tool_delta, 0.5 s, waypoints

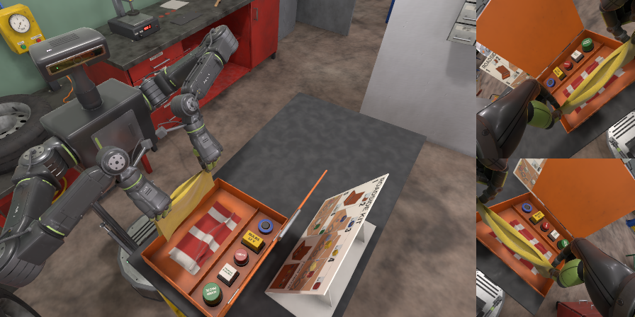R -266 706 455, -16 98 8, 88 18 -44, 0, tips 16 38 123, 17 54 124, 6 45 62, -10 43 56, -22 42 51. L -145 706 624, -12 98 13, -68 -18 71, 0, tips 16 -39 123, 16 -55 124, 6 -45 63, -10 -43 56, -22 -42 51. Base. Camera 932, -4 73 68, 100 5 0

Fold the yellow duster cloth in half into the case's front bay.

R499495517500500500501t500509497i501492497m500499501r500499500l501500500 L503504517500500500500t500492497i501508497m500500500r500500500l500500500 B500500500
